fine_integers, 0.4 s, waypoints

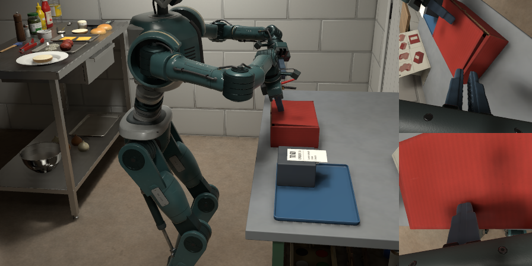R 441 -20 101, 24 27 -93, 10 -96 -25, 0. L 445 184 157, 22 -78 -58, -27 52 -81, 8. Base. Camera 454 -1703 757, -17 90 -41, 99 16 -4
44097,-2020,10068,-28495,-1018,-3732,0,44470,18435,15696,-5342,26756,-14035,849,0,0,0

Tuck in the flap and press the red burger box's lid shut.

43997,-2046,8794,-28507,-1032,-3715,0,45709,19763,17433,-4607,28249,-7550,49,-21,19,2
